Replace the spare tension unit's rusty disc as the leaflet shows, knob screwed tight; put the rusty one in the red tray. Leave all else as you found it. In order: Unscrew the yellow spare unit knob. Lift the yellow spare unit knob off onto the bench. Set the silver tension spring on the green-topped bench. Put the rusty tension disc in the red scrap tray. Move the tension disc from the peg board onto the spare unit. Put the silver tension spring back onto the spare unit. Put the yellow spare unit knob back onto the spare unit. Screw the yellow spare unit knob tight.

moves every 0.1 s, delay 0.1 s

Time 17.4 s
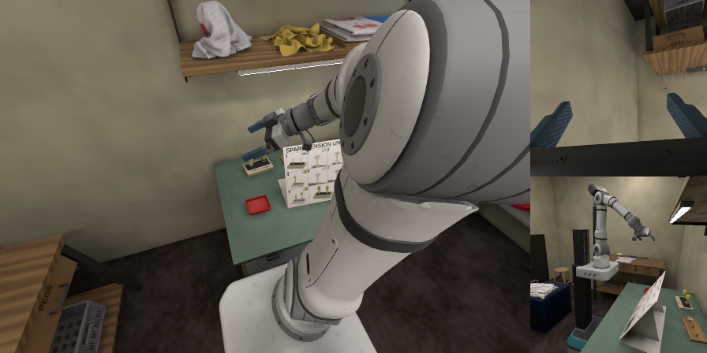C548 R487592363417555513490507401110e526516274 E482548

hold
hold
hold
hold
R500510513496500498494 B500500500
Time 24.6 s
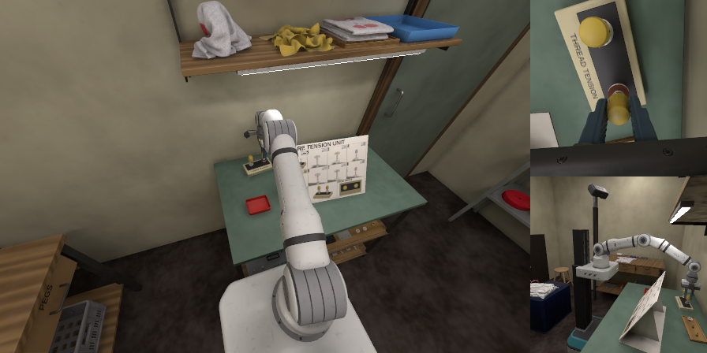C548 R500685453500600500466500594025e512589368 E482548

R499499500499448500500
R499499500500448500500
R499499500500447500500
R499499500500455500510
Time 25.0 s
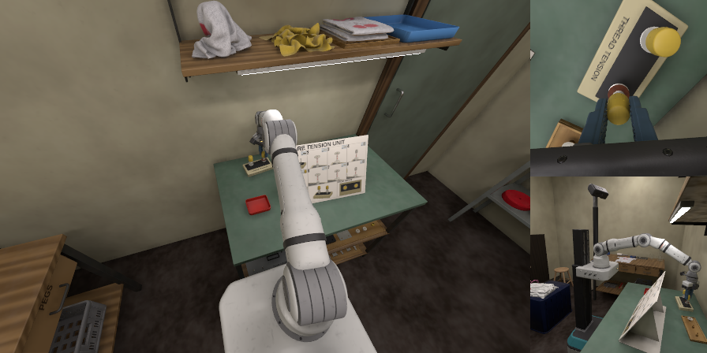C548 R499685453500600500410500543025e512589368 E482548

R500499500500493500500
R500499500500533500500
R500500499500552500500
R500500499500556500500
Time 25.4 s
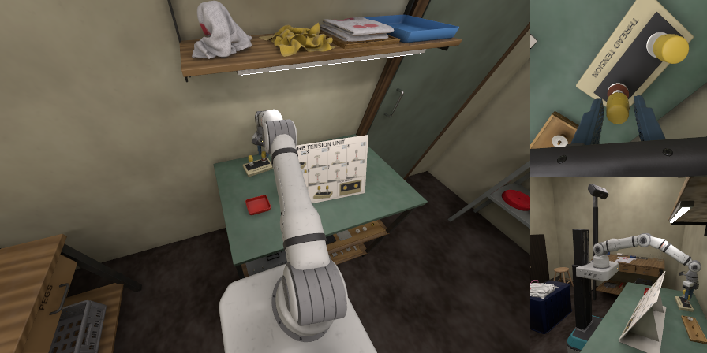C548 R499685453500600500413500549035e512589368 E482548

R500500500500556500500
R500500500500556500500
R500500499500556500500
R500500499500556500500
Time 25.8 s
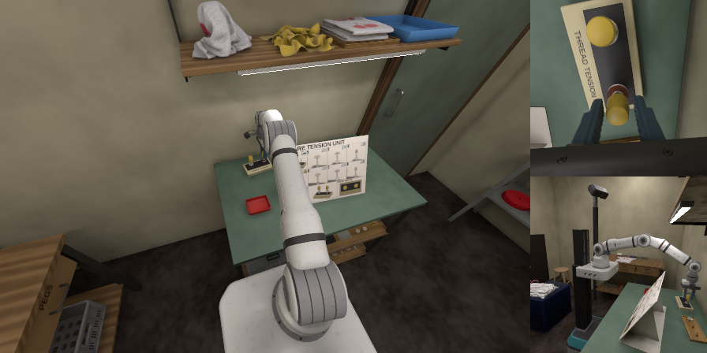C548 R499685453500600500477500597035e512590368 E482548

R500499500500556500500
R500500500500557500500
R500500500500557500500
R500500500500556500500
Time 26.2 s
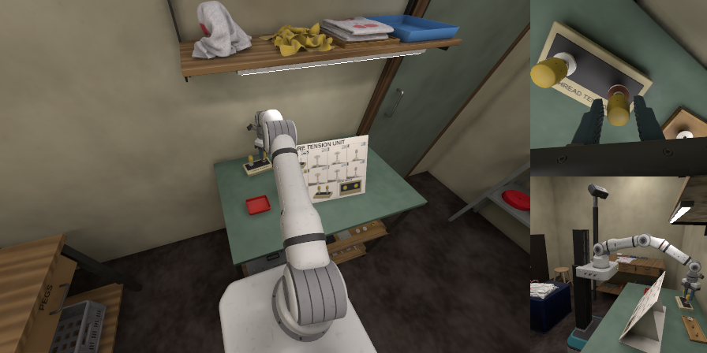C548 R499685453500600500558500582035e512590368 E482548

R501499500500556500500
R501500500500556500500
R500499499500556500500
R500500499500556500500
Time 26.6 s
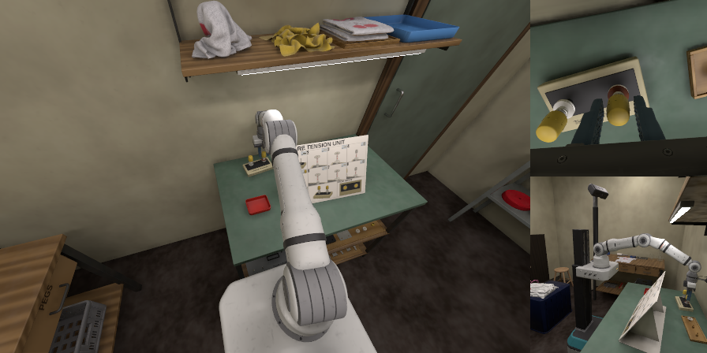C548 R499685453500600500599500512035e512590368 E482548

R500499500500556499500
R500500500500556499500
R499500500501556500500
R500500500501556500500
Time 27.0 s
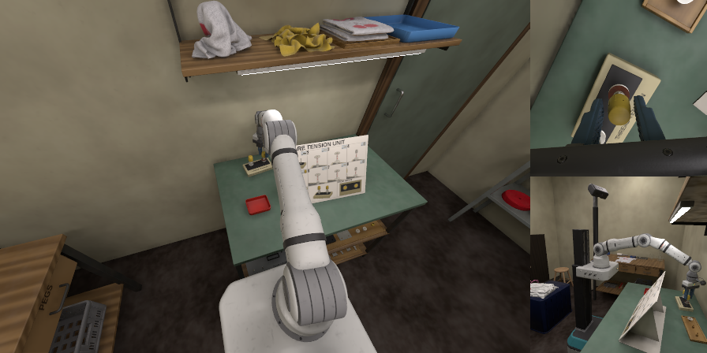C548 R499685453500600500575499434035e512590368 E482548

R500499500500556500500
R500500500500556500500
R500500500501556500500
R501499499501556500500
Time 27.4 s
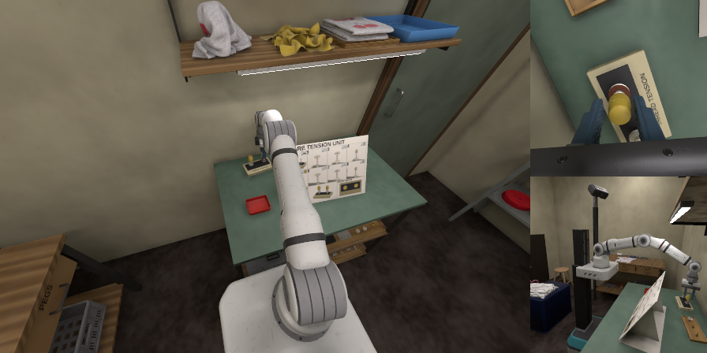C548 R499685453500600500502500400035e512590368 E482548

R500499499500556500500
R500500500500552500500
R500500500500533500500
R500500500500512500500
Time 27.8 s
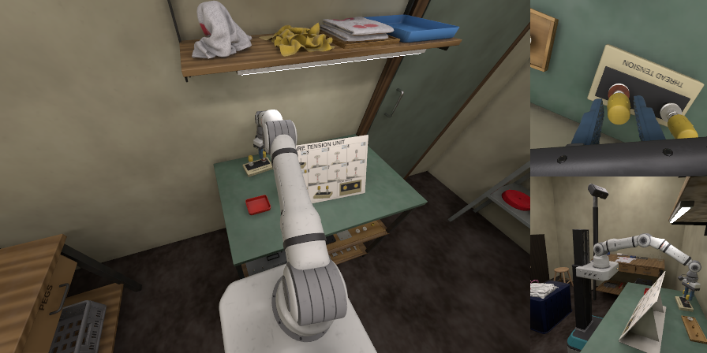C548 R499685453500600500431500427035e512590368 E482548

hold
R500500500500500500466
hold
hold
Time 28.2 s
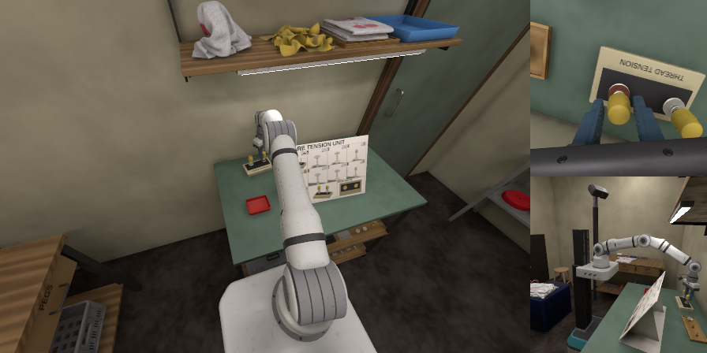C548 R499685453500600500428500431028e512590368 E482548

hold
hold
hold
R500499500500476500500
R500499500500453500500
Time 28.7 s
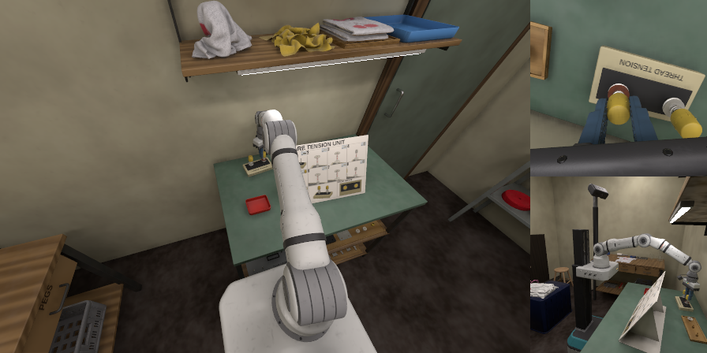C548 R499685453500600500431500428025e512590368 E482548

R501499500500445500500
R501499500500444500500
R501499500500444500500
R501499500500444500500
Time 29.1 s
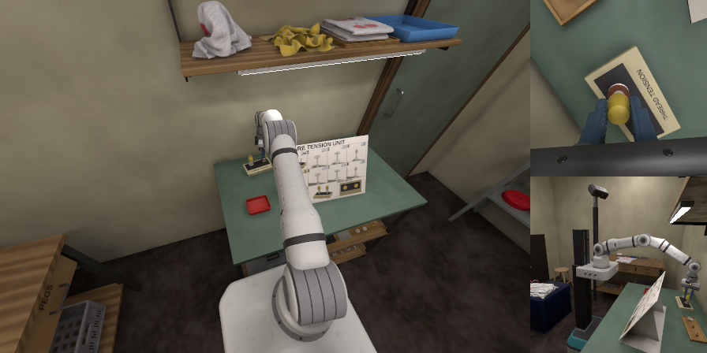C548 R499685453500600500506500400025e512589368 E482548

R501499500500444500500
R501499501499444500500
R501499501499444500500
R500499501500444500500
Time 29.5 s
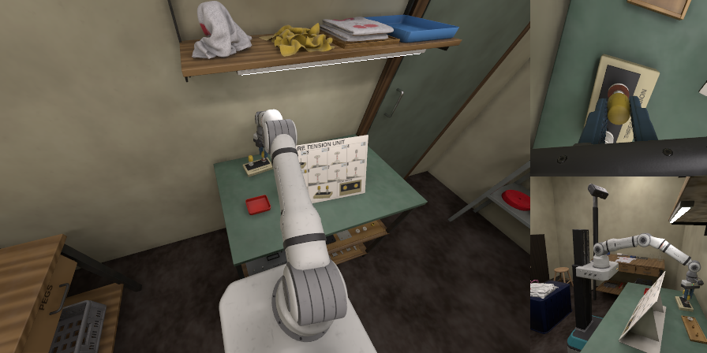C548 R499685453500600500571500429025e512589368 E482548

R500499501500444500500
R500499501500444500500
R500499501500444500500
R500499501500443500500
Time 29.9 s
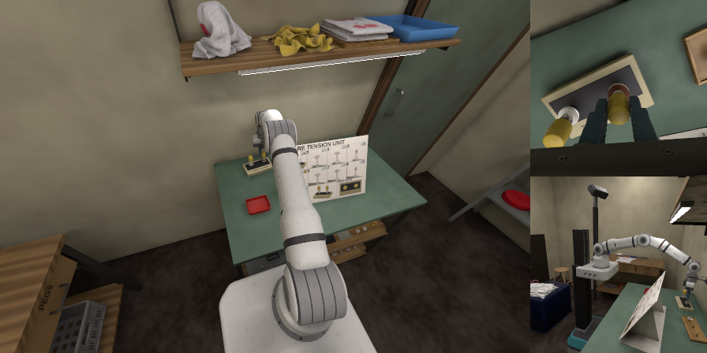C548 R499685453500600500599500516025e512589368 E482548

R500499501500443500500
R499499501500444500500
R499499501500444500500
R499499501500444501500
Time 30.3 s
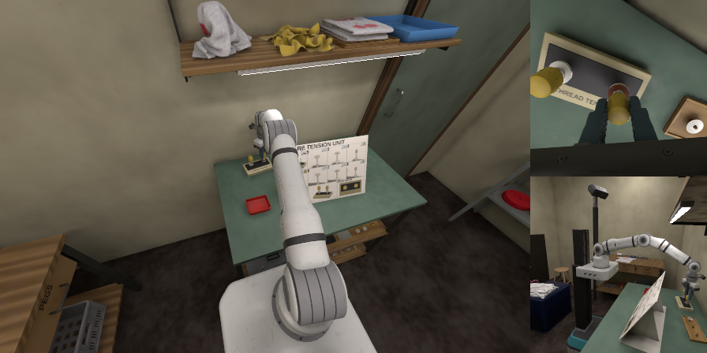C548 R500685453500600500554500584025e512589368 E482548

R499499501500444501500
R499499500500444500500
R499499500500444500500
R499499500499444500500
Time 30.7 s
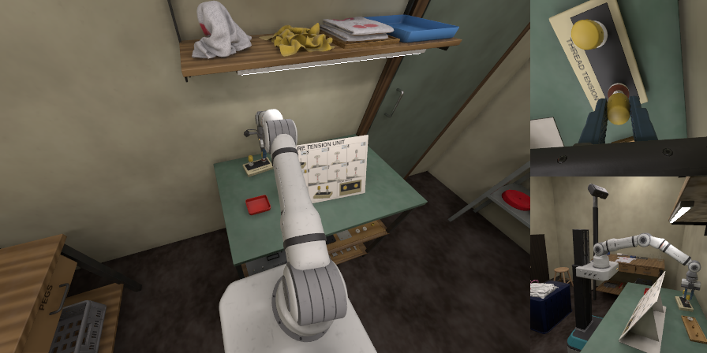C548 R500685453500600500474500597025e512589368 E482548

R499499500499444500500
R499499500500443500500
R499499500500443500500
R499499500500452500510
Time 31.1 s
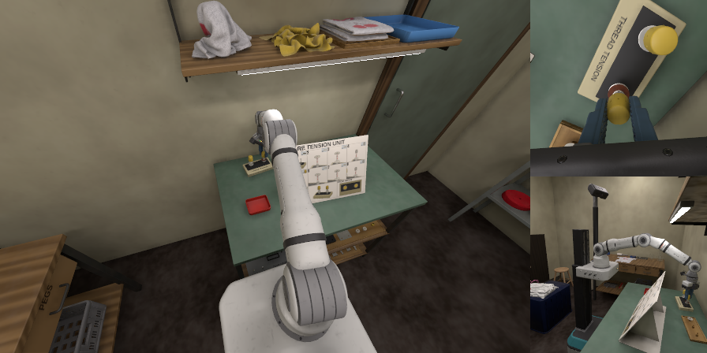C548 R499685453500600500411500545025e512589368 E482548

R499499499500491500500
R500499499500532500500
R500499500500552500500
R501500500500556500500
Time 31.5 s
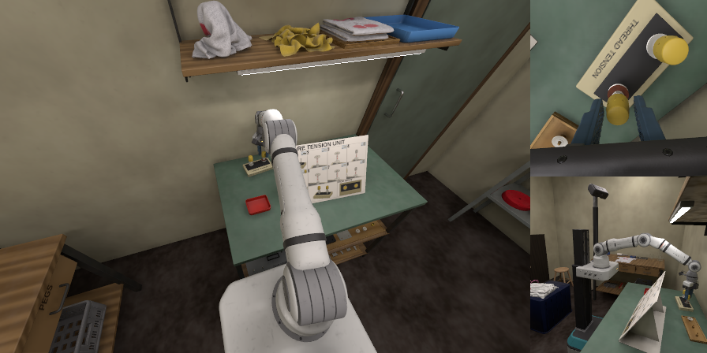C548 R499684453500600500413500548035e512589368 E482548

R500500500500556500500
R500500499500556500500
R500500500500556500500
R500500500500556500500
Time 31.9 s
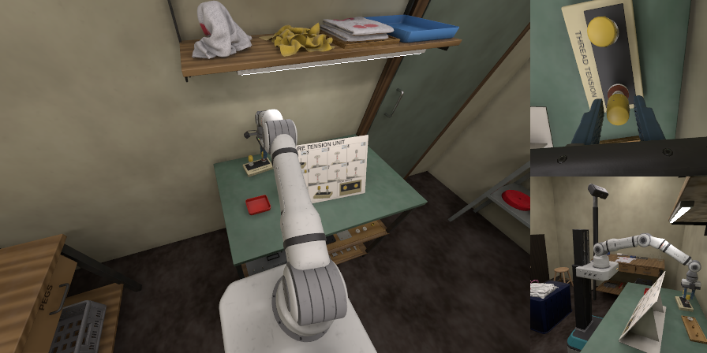C548 R499684453500600500477500597035e512589368 E482548

R500500500500557500500
R500500499500557500500
R500499499500556500500
R500499500500556500500
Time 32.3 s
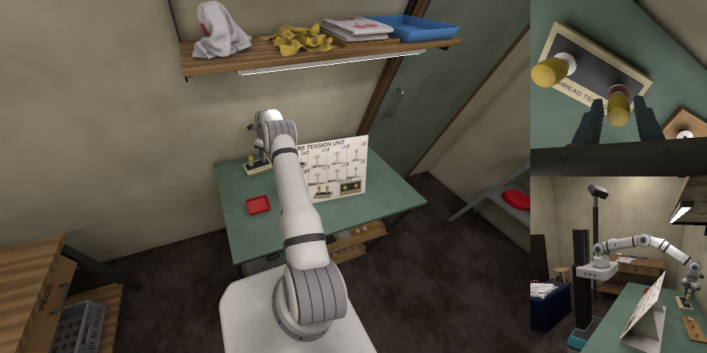C548 R499685453500600500558500582035e512589368 E482548

R500499500500556500500
R500500500500556500500
R500500500500556500500
R500500500500556500500
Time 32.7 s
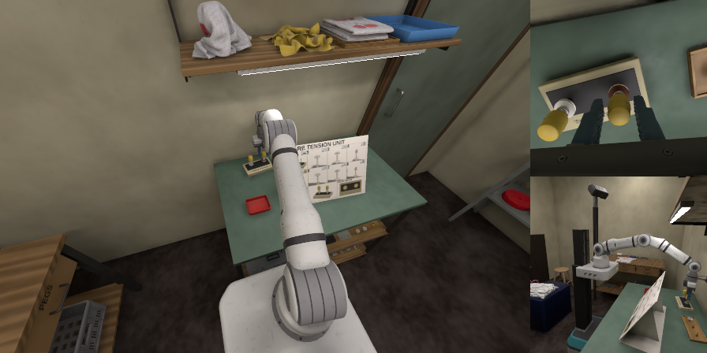C548 R499684453500600500599500512035e512589368 E482548

R500500500500556500500
R501500499500556500500
R501500499500556500500
R500499500500556500500
